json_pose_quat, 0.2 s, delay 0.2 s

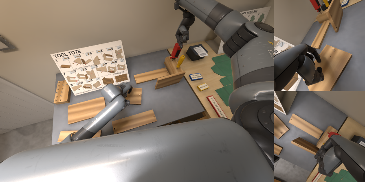R 573 -349 290, -85 2 -52, 52 1 -85, 0, tips 23 44 81, 24 47 124, 6 44 75, -13 40 67. L 425 7 66, -1 2 -100, -83 56 1, 4, tips 17 -32 108, 25 -61 109, 6 -44 75, -13 -40 66. Base. Head -9 62. Camera 114 -10 699, 46 -7 -89, -16 -99 0
{"right": {"position": [0.573, -0.349, 0.290], "rotation": [0.352, -0.617, -0.616, 0.339], "gripper": 0.000, "thumb": [0.023, 0.044, 0.081], "index": [0.024, 0.047, 0.124], "middle": [0.006, 0.044, 0.075], "ring": [-0.013, 0.040, 0.067]}, "left": {"position": [0.425, 0.007, 0.066], "rotation": [0.001, -0.467, 0.884, 0.009], "gripper": 0.004, "thumb": [0.017, -0.032, 0.108], "index": [0.025, -0.061, 0.109], "middle": [0.006, -0.044, 0.075], "ring": [-0.013, -0.040, 0.066]}, "base": [0.000, 0.000, 0.000], "head": [-0.159, 1.089]}

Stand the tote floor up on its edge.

{"right": {"position": [0.572, -0.349, 0.290], "rotation": [0.352, -0.617, -0.616, 0.340], "thumb": [0.024, 0.044, 0.080]}, "left": {"position": [0.424, 0.007, 0.067], "rotation": [0.001, -0.467, 0.884, 0.008], "gripper": 0.005, "index": [0.025, -0.062, 0.109]}, "base": [0.000, 0.000, 0.133]}
